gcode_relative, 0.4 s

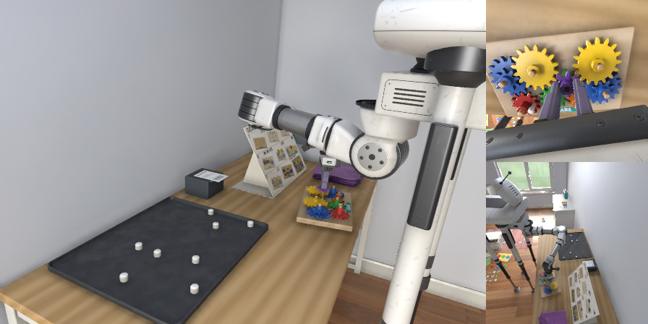R 501 -368 90, 1 -1 -100, 48 -88 1, 21. Base. Camera 59 761 553, 56 -77 -32, -80 -60 5

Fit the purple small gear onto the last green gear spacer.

G91 G1 X-0.3 Y0.0 Z-20.2 A0.0 B0.0 C0.0 S0.0
